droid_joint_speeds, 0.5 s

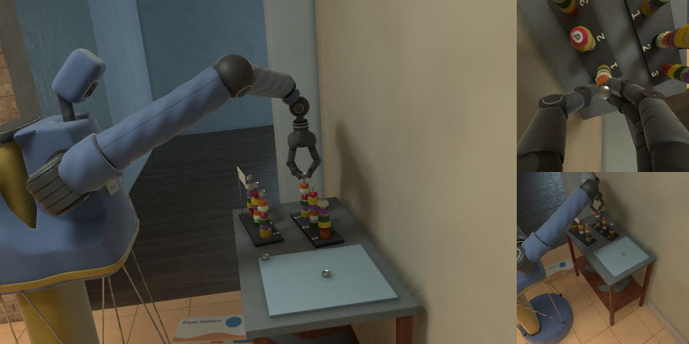R joints 117 -5 -115 73 -72 33 10, 821 209 201, 1 0 -100, -92 38 -1, 13, tips 0 -19 177, 15 15 178, -15 18 178. Torso joints 612. Base. Camera 556 -1370 736, 5 95 -31, 99 -8 -9

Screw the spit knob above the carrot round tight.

[-0.16, 0.05, 0.27, -0.05, -0.27, -0.23, 1.77, 1.00, 0.000, 0.000, 0.000, 0.000, 0.000, 0.000, 0.000, 0.000, 0.000, 0.001, 0.000, 0.000, 0.000]
